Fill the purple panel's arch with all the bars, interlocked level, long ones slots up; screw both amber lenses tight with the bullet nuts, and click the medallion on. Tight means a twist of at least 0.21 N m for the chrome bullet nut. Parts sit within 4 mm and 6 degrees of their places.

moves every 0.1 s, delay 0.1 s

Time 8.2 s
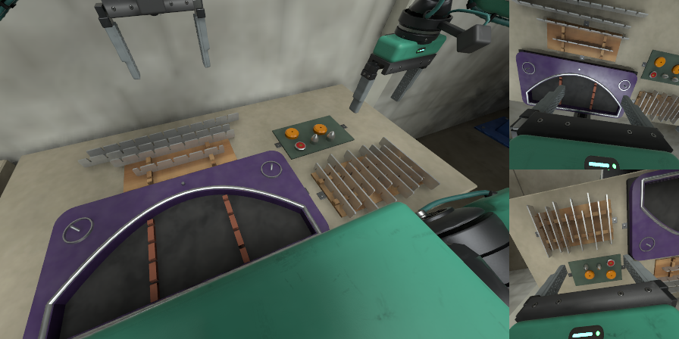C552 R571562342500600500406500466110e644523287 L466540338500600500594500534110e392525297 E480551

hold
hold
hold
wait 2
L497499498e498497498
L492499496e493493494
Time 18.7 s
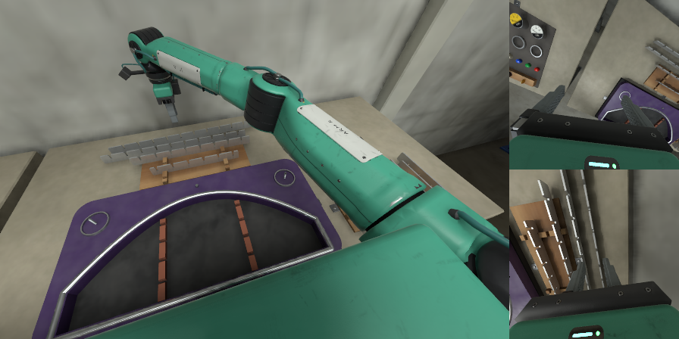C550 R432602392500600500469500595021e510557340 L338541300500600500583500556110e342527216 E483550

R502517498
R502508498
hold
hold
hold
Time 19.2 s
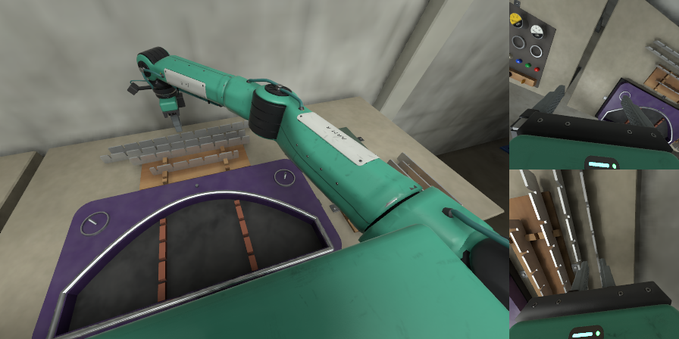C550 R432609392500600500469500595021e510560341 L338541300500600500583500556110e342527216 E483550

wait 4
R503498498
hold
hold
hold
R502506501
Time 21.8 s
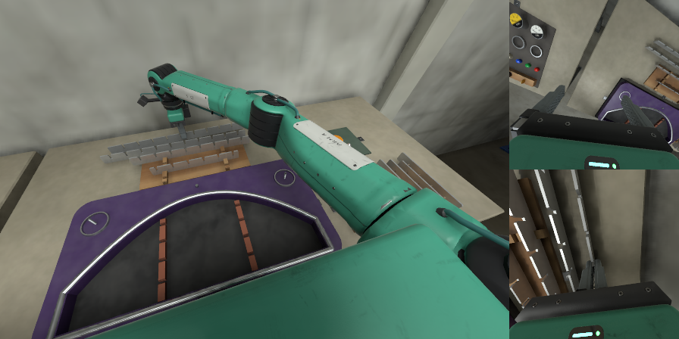C551 R433619393500600499469500595004e510565340 L338541300500600500583500556110e342527216 E483550

R502459498
R502454499
R502458498500499500500
R502471498
R502484499
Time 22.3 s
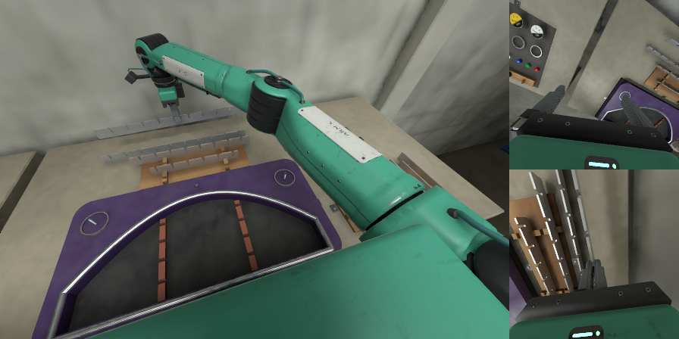C550 R433600393500600500469500595004e510554340 L338541300500600500583500556110e342527216 E483550

R502494499
hold
R502498498
hold
B499501500
B492506500
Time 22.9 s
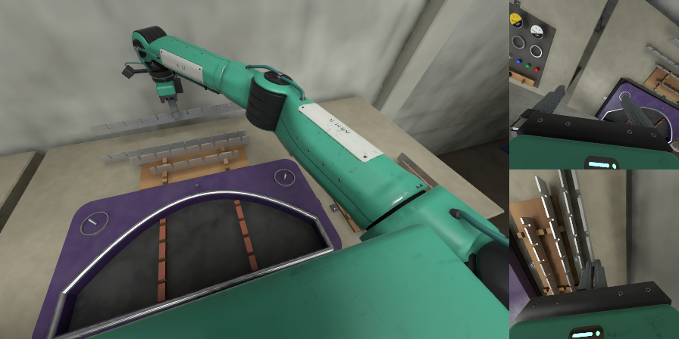C551 R433598393500600499469500595004e509554340 L338541300500600500583500556110e342527216 E483550

B480514499
B468522498
B461527498
B462527498
B469522499
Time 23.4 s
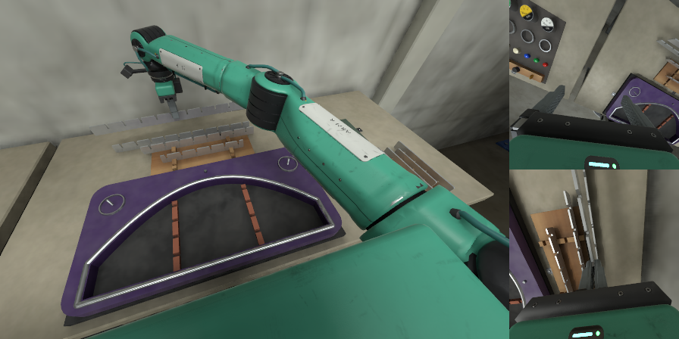C550 R433597393500600500469500595004e510554341 L338541299500600501583499556110e343528216 E483550

B481513499
hold
hold
hold
hold
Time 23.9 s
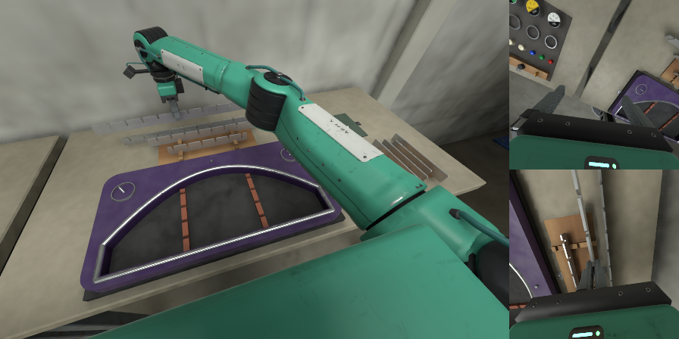C551 R433599394499600499469501595004e509554339 L339541300500600500583500556110e342527215 E483550

hold
hold
hold
hold
hold
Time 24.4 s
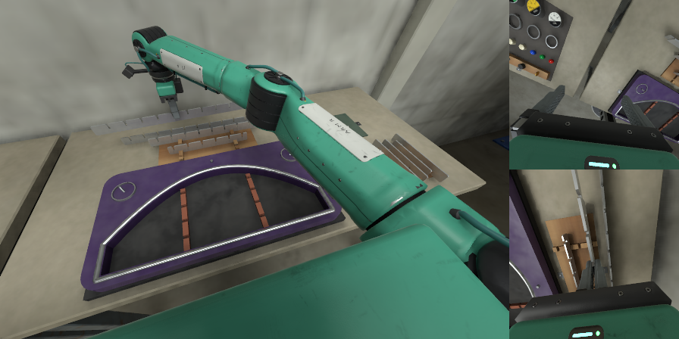C551 R433598393500600499469500595004e509554340 L338541300500600500583500556110e342527216 E483550

hold
R503498496
R505498492
R510498483
R516497473
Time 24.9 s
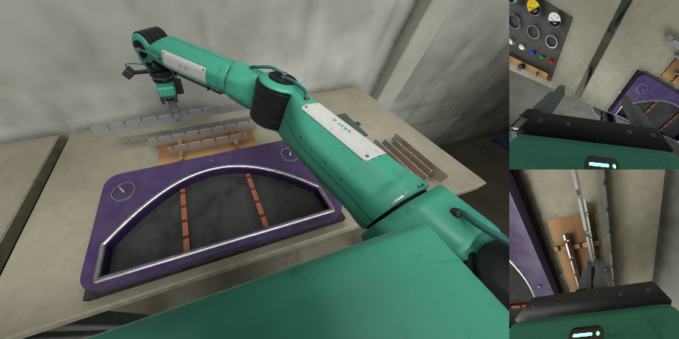C550 R435598390500600500469500595004e515555343 L338541300500600500583500556110e343527216 E483550

R522497463500500500500
R525498455
R526498450
R526498450
R526498450500501499500e528504506
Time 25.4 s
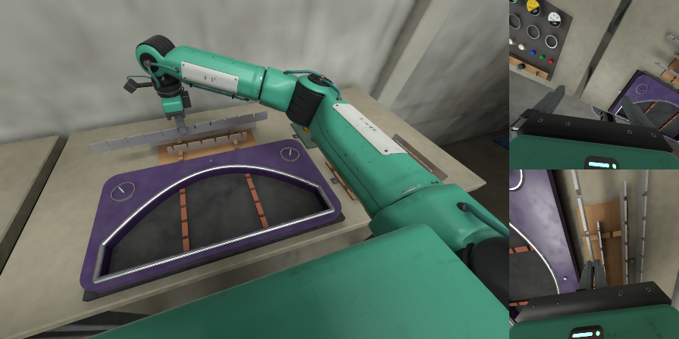C550 R446598367499600500469499595004e537560350 L338541300500600500583500556110e342527216 E483550

R526498450e526496505
R526499450e524495504
R526500450
R525498450
R525498450e515493502
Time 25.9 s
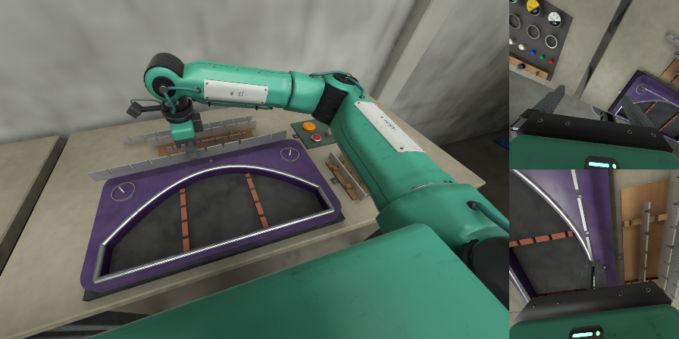C550 R458599340499600501470499596004e549560352 L338541300500600500583500556110e342527216 E483550

R526499449e514484501
R526499450
R525499450500501500500
R525500451
R523499455
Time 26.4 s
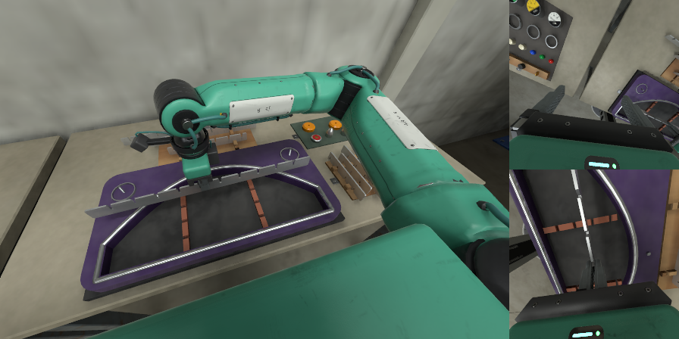C550 R471599313499600501472499596004e555556353 L338542300500600500583500556110e342528216 E483550

R521500460
R516504469
R511508479
R506511488
R503513495
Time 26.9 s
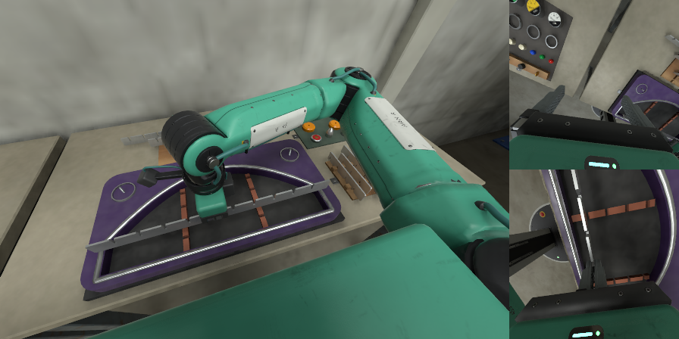C550 R478603299499600500471500596004e553558353 L338542300500600500583500556110e342528216 E483550

R501509498
R501504499
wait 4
R501499500
R501500500
hold
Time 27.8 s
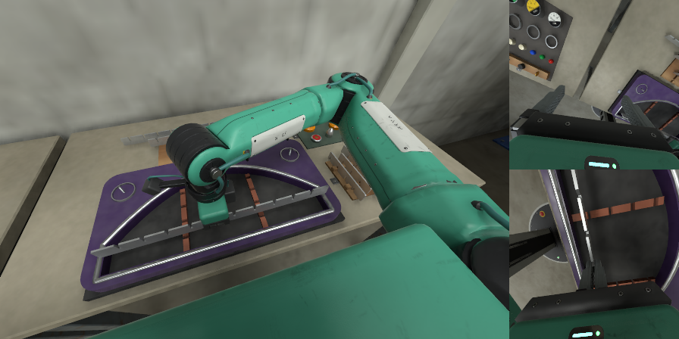C550 R478606299499600500471500596004e553560353 L338542300500600500583500556110e342528216 E483550

hold
hold
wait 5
R499504500501500499500
R498510501
R499513501501500499500
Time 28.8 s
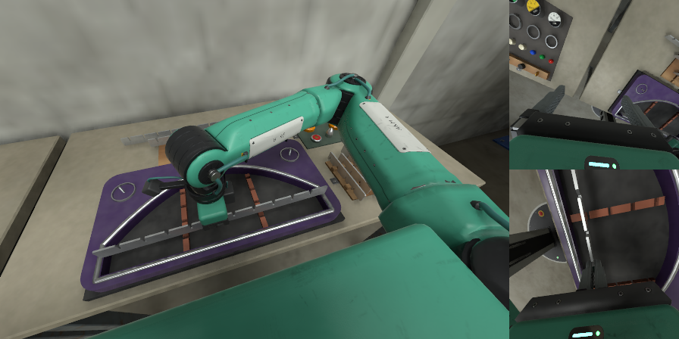C550 R477608299500600501471499596004e553560353 L338542300500600500583500556110e342528216 E483550

R500514500
R501515500
R501515500
R501513499
R501510499
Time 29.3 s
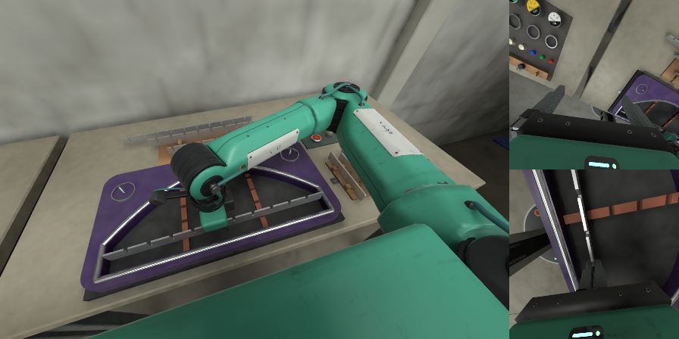C550 R477616300501600501471499596004e552565352 L338542300500600500583500556110e342528216 E483550

R501506499
R501503499
hold
hold
R501501499500500500518
R502500499
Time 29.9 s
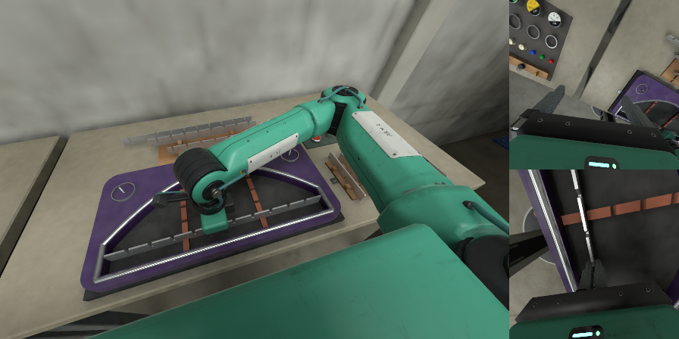C550 R477618300500600501471499596004e552567352 L338542300500600500583500556110e342528216 E483550

hold
hold
hold
hold
hold
R501492500 L504500501500499500460
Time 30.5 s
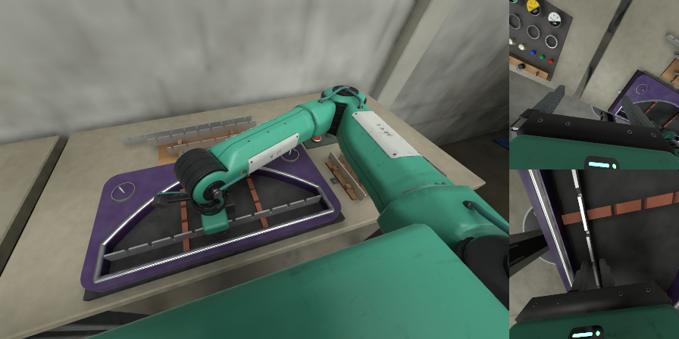C550 R477618300500600501471499596022e553567352 L338542300500600500583500556110e342528216 E483550

R501483500 L507502505500498500460
R504468501 L515507514500495500460
R508454503 L524513523500492500460
R519451508 L534519533500489501460
R531456514 L540523539501486500479
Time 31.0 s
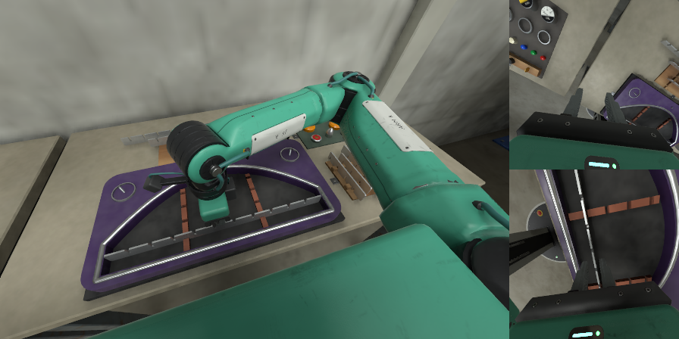C550 R479603301500600501471499596022e554559353 L346546308500600500577500564033e343526220 E483550

R542467520e552481497 L543524542501485500500e508488534
R549477524500500499500 L543524542500485500500e511485537
R553482525e568490487 L543524542501485500500e513487541
R552484525e572484480 L543525542501485500500e514491543
R551484525e570489474 L542526542501485500500e517492547
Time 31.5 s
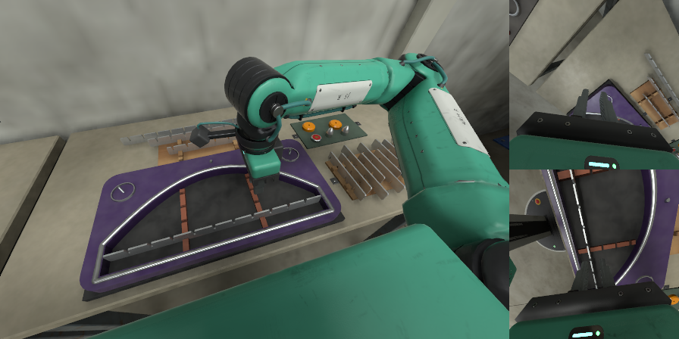C550 R505587314500600501471499596022e590547346 L370561332500600500554500584023e349518242 E483550

R552484525e566499471 L542525543501485500500e520494548
R553485525e561505468 L543525543501485500500e522497549
R552484525e556505465 L543525543501485500500e525499550
R551484525 L542525543501485500500e529501550
R551484525 L541525543501485499500e531505549
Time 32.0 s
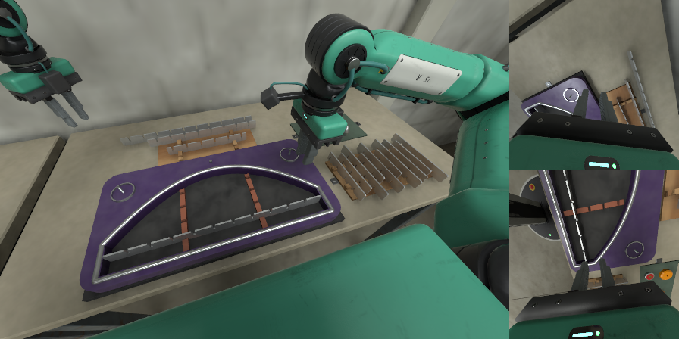C550 R530579326500600501471499596022e617547332 L391574353500600499532501595023e358517263 E483550

R551483525 L541525543501485500500e534508549
R551483525 L541525543501485500500e537510548
R551484525 L542526543501485500500e541513547
R550484525 L541526543501484500500
R548484524 L541525543501484500500
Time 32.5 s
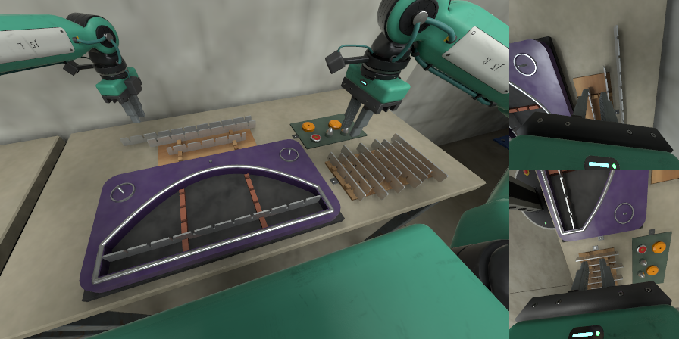C550 R558571340500600500471500596022e637550311 L413589376500600499504501600023e377521288 E483550

R545484523 L540524543502485500500
R536487519e509497484 L539524541502486500500
R526490513500500499500e506494489 L536523538501487500500
R515493507e503495494 L529519531501489500500
R507497503e501495497 L521515523501491501500
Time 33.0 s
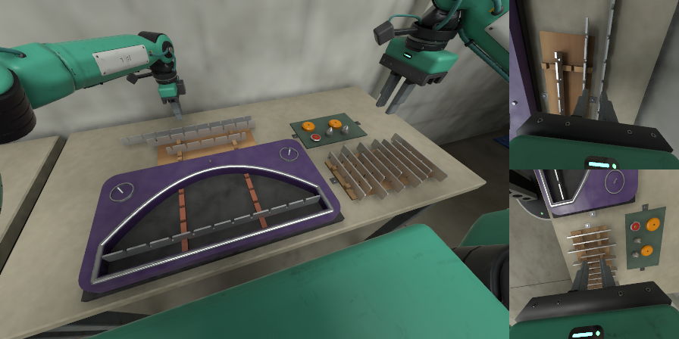C551 R578564350500600500471500596022e644550299 L436603399501600499476501597023e408537310 E483550

R501498500e500498500 L512514513501495501500
L505513506501498500500
L500509501
L499505499
hold
